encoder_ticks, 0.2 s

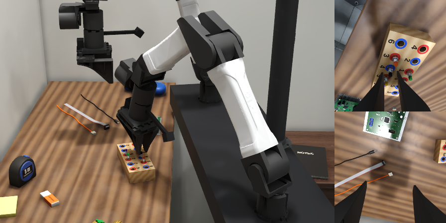R joints -3 15 94 70 89 -3, 359 -319 188, 1 1 -100, 1 100 1, 75. L joints 58 36 92 33 89 -1, 292 -78 62, 16 -28 -95, 87 50 0, 22. Camera 421 1232 784, -13 -90 -42, -99 15 0
2008,2220,3113,2849,3066,2017,75,2712,2462,3095,2421,3063,2032,22

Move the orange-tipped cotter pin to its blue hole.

2008,2220,3113,2849,3066,2017,75,2708,2432,3107,2445,3063,2032,21
